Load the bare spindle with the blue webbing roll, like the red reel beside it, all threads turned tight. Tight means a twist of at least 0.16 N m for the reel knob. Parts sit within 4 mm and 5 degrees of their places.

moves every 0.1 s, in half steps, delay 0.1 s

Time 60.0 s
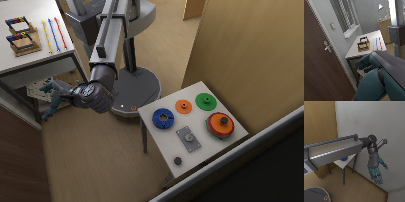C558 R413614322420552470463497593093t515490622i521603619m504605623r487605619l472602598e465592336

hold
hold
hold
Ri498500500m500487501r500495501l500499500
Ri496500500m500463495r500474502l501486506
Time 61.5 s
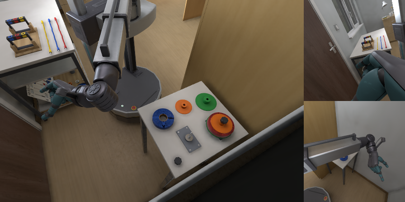C558 R415611318418544462457499590058t515495622i516599620m506536587r491532579l481533571e467593337

R546460452476466531500t500511500i499491502l501500500
R558454450474462532500t500511500
R569450448474458532500t500509500i500495501
R581450447474456532500t500501500
R590452452475454529500t500499500i500496501
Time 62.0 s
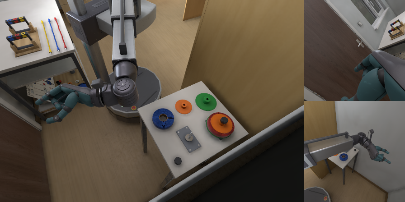C558 R430597304430508429429503571037t515510622i515588622m506536587r491532578l481532570e480596343

R599454456477452527500t500499500i500496501
R605458463478452525500t500501500
R606466469482454522500t500502500
R611472474486454521500i500497500
R622474478488452523500t501514498i501484500m500499497r500499497l501499498
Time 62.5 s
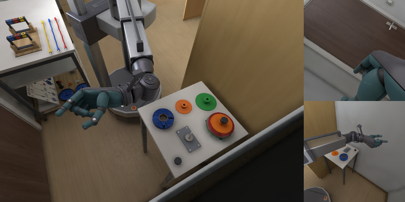C558 R458585292467480408407495535035t515510622i516583623m506536587r491532578l482532570e493599351

R627478483490450520500t500501500i499500500m500500499r500499500l501500500
R624484490493452518500m500500501r500500501
R620490497495456517500t499495501r500500501
R621498503497456517500m500500501
R622504509501456516500i500501500
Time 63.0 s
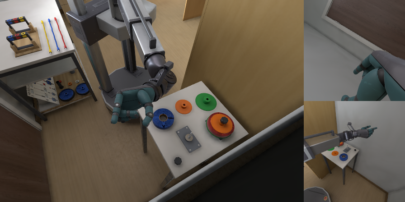C558 R493580289512471405402479494032t515512622i515582623m506536587r491531578l482532570e505603360

R621508513503456516500
R622514517503458518500
R619520524505460517500
R618526530509460517500
R612530533511460516500
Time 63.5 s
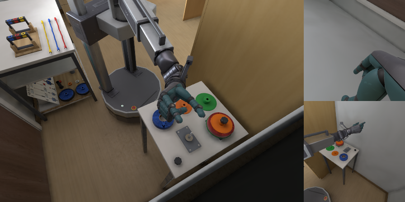C558 R527584295550479416416467458032t515512622i515582623m506536587r491531578l482532570e514605368

R609536538513462516500
R606542542514464518500
R605548549516464519500
R605556557519462523500
R600562562521464522500
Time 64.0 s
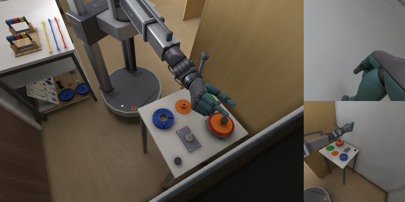C558 R558596307578499437441463428032t515512622i515582623m506536587r491531578l482532570e522608378

R588564562523470522500
R577566562523474524500
R573572569523474526500
R567578574526474528500
R558580576526478530500
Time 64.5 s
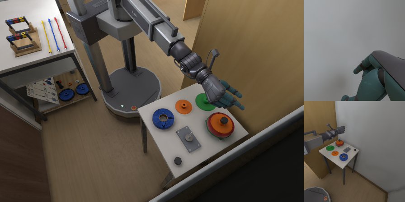C558 R580615326588528462470471409032t515512622i515582623m506536587r491531578l482532570e528610389

R547580576527482532500
R535580577525488532500
R524582579525492534500
R511590586526494540500
R498590584527496544500
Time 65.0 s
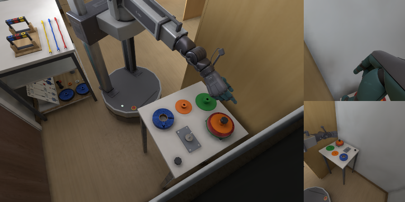C558 R589639349579559483488488401032t515512622i515582623m506536587r491531578l482532570e534613401

R487576572522500541500
R479560559515504536500
R473548550512506532500
R472540542510508529500
R472532534507510527500
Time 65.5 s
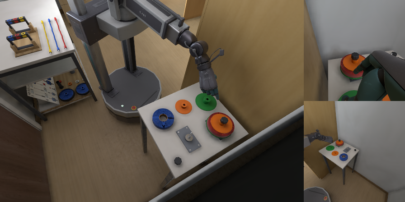C558 R583658367554584493487500401032t515512622i515582623m506536587r491531578l482532570e539614414

R476522523504508522500
R488510512
hold
hold
hold
hold
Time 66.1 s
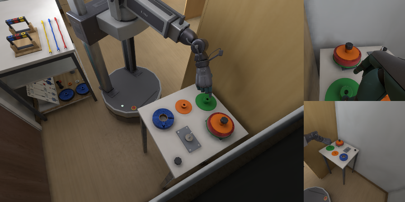C558 R579662372543590492483500402032t515512622i515582623m506536587r491531578l482532570e540615419

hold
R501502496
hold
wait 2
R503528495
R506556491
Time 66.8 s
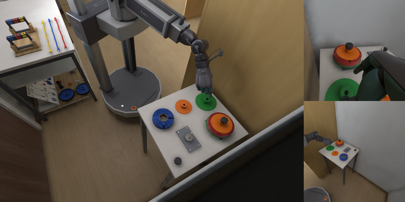C558 R579662371543590493483500401032t515512622i515582623m506536587r491531578l482532570e540615419

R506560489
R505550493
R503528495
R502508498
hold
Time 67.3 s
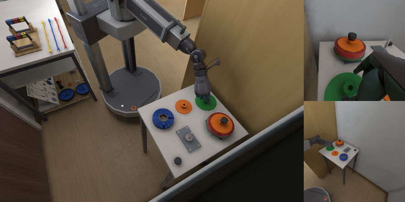C558 R580675370543590492483500401032t515512622i515582623m506536587r491531578l482532570e542626417

hold
hold
R489500527500506500500
R478500555500514500500
R477500558500514500500
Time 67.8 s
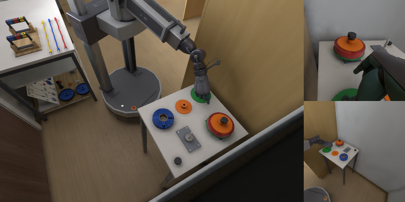C558 R579675372543590492481500402032t515512622i515582623m506536587r491531578l482532570e541626419

R482500544500512500500
R492500524
hold
hold
R498510502t500502500i500501500
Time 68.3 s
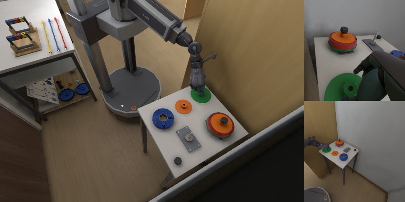C558 R575675382543590488473500404032t515512622i515582623m506536587r491531578l482532570e539625430

R497522507t500506500i500497500
R499526504t500509500i500494500
R500526500t500510500i500491500
R500518498i500490500
R500510498i500490500
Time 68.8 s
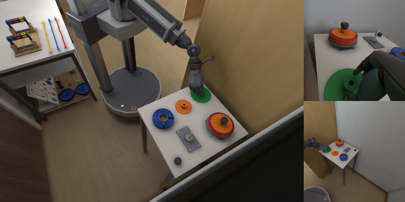C558 R575680383543590488473500404021t515520622i515577623m506536587r491531578l482532570e539629430

Rt500491500
Rt500498499i500492499m500500499r500500499
Rt501508497i502488498m500498496r500499496l501499497
Rt502516496i503482496
Ri502484496m500498496r500499496l502499496
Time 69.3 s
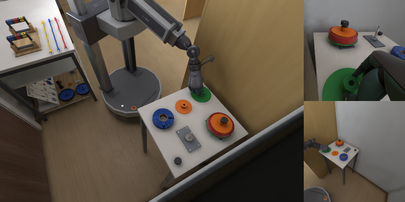C558 R575681383542590488473500404018t515518622i515567623m506536586r491531578l482532570e539630430

Rt501518496i502481496m500498496r500499496l502500496
R499496496m500498496r500499496l502500496
R496472491500502500500m500499496r500499496l501499496
R488448480500504500500m501499496r500499496l501499496
R474444458500508500500i503484496m501499496r500499496l500499496
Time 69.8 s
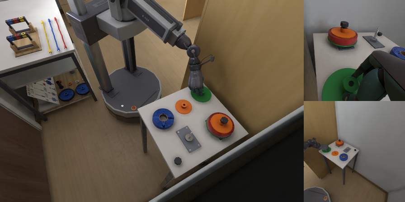C558 R574679382542590488472500404016t515518622i515564623m506533580r492529572l484531563e539628430

R459450437500512500500m500499496r500499496
R453456428500512500500i502484496m500499496r500499496l500500498
R451458428500512500500t502520495m500500496r500500496l500501499
R451458428500514500500
R453458428500514500500
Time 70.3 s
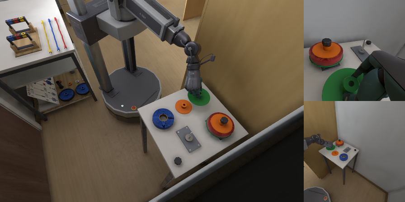C558 R564665366541590484463500407015t515518622i515565623m507532574r492528567l483530558e533617418

R458462433498512500500m500500497r500500497l501500499
R462470442498510502500
R471484455500508502500
R479496467
R491500483498502500500
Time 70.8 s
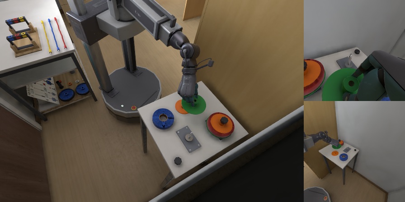C558 R553656350539590481454501411015t515518622i515565623m507532570r492528565l484531556e528610405

hold
hold
hold
hold
R497502464
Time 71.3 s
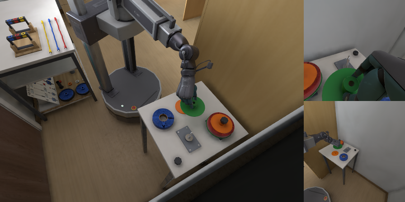C558 R552656348538590479453500412015t515518622i515565623m507532570r492528565l484531556e527610403

R492502428
R490502406
R489500400
R488500407500500498500
R490502418
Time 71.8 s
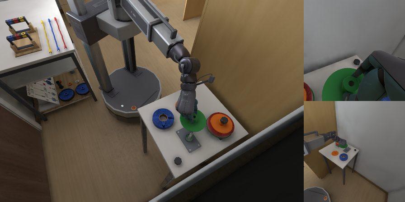C558 R549657327539590480453500411015t515518622i515565623m507532570r492528565l484531556e527611386

R492508438
R494512458
R498510480
hold
Rt503519495r500501498
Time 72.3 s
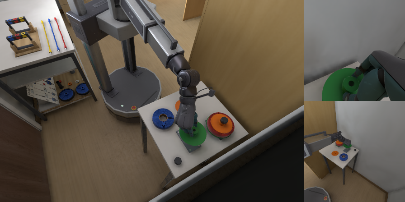C558 R548659314539590480454500411015t515518622i515565623m507532570r492528565l484531556e526613372

hold
hold
hold
hold
R502502500500500502500
R502506502
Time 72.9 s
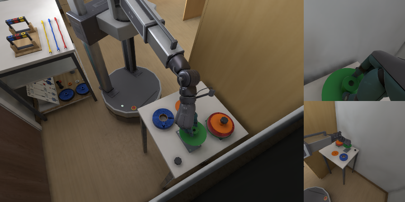C558 R548659314539590479453500412015t516519622i515565623m507532570r492529564l484531556e526613372

R500510502
R500510500
R500510498
R500512498
R500512500
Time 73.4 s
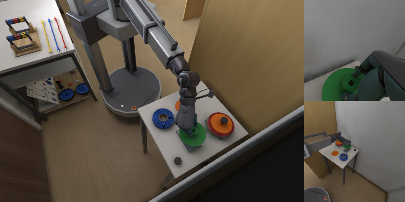C558 R548661315539590480453500411015t516519622i515565623m507532570r492529564l484531556e526615372

R500510500
R502510500
R502510500
R500510500
R500510500
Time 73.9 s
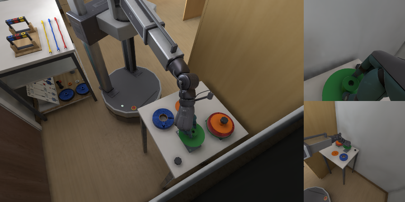C558 R548664315538590480453500412015t516519622i515565623m507532570r492529564l484531556e526617372

R500510500
R502512500
R502512498
R502510498
R500510500
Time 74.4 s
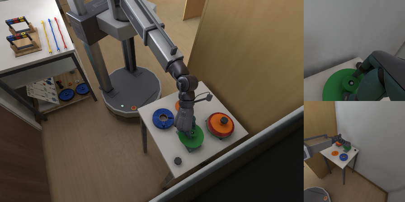C558 R548667315538590479453500411015t516519622i515565623m507532570r492529564l484531556e526620372

R500512500
R502512500t501519495
R502510500
R502510500
R500510498
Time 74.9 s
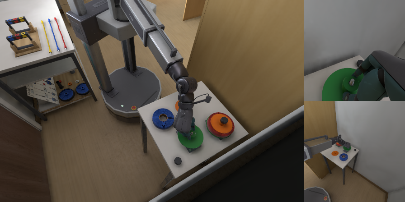C558 R548670315538590480453500412015t515519622i515566623m507532570r492529564l484531556e526622372

R500510498
R502512500
R502512500
R500512500
R500510500
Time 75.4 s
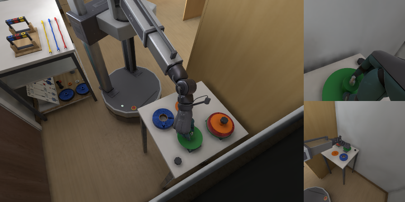C558 R548673315539590479453500412015t515519622i515566623m507532570r492529564l484531556e527625372

R500510498
R502510498
R502510500
R500510500
R500510500
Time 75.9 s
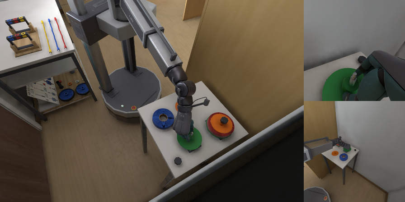C558 R548676315538590479453500412015t515519622i515566623m507532570r492529564l484531556e527627372

hold
R502500498
Rt501518496i503482496
hold
hold
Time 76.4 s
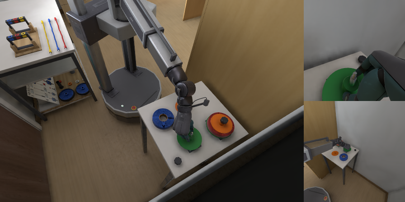C558 R548676315538590479453500411015t515519622i515566623m507532570r492529564l484531556e527628372

hold
hold
Rt501514497i501487497
R502502500500498500500t500505499i500496499r500500499
Rt500499500i500501500r500500501
Rr499500500
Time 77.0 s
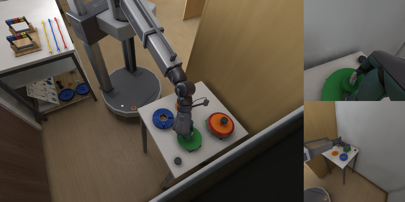C558 R548676315539590480454500411016t515517622i515565623m507532570r493529564l484531556e526628372

Rt500499500i500501500r500500499
R498496500r500500499
R490478510500502502500t500497500i500502500
R478460523500504502500t500495500i500509500m500500504r500500503l500500502
R457470543503506504500t500493500i500516500m500501506l499500508
R436492559503508506500t500493500m499503512r499502507
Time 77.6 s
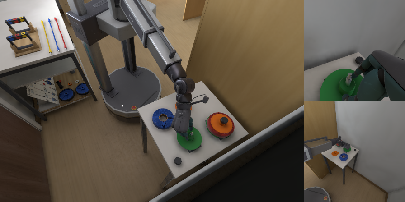C558 R545672317538590479453500412022t515514622i515570623m507532570r493528565l484531556e525624375

R427504567503508507500t500496500m499503508r499501506l499501510
R430506569505508507500t500499500i500502500m500501504
R435506564505508505500t500502500m500501503r500501503l500501505
R442508556505508505500t500503500m500501503r500501503
R455514543t500503500r500501503l500501502
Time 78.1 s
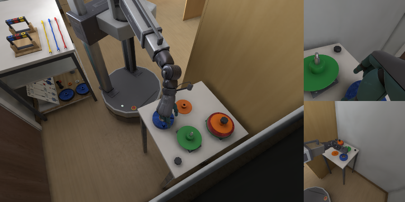C558 R527672335532593480447500415035t515509622i515583623m507534581r492530574l482531567e512621391

R471520528503502504500m500501503r499501503l500501502
R486514513503502504500m500501503l500501502
R496504503t500501500
Rm500501502
hold
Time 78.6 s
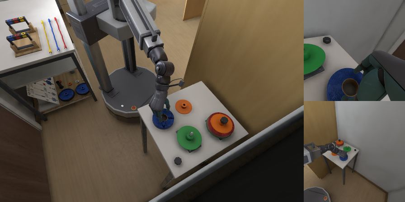C558 R519675342529594481444500417033t515512622i515583623m506536586r491531578l481532570e507623398

hold
Rt500494501i500508499m499503505r500500501
Rt499478501i501525493m498520518r499506512l500502506
Rt498463494i502537485m497558528r495541535l495521526
Rt500462486i503536479m498578517r496575532l487557530
Rt499472484i505524482m500573498r496591506l488581506
Rt500486488m501541489r501565488l491570482
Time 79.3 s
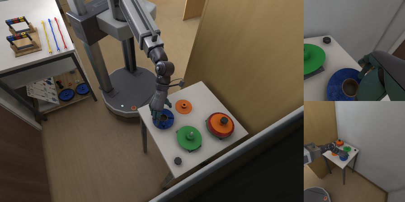C558 R519675342529594481444500417093t514478619i517619611m503587616r487567613l476552596e507623398

Rt501495494i503504495m500519490l498536480
Rt501498496r501509493l500514486
R502504498t501500499i500496503m500500501r500497502l502501499
R503516495t500504502i500493506m500494506r500492507l502496505
R503526493t500508505i500490509m500491509r500489509l503492509
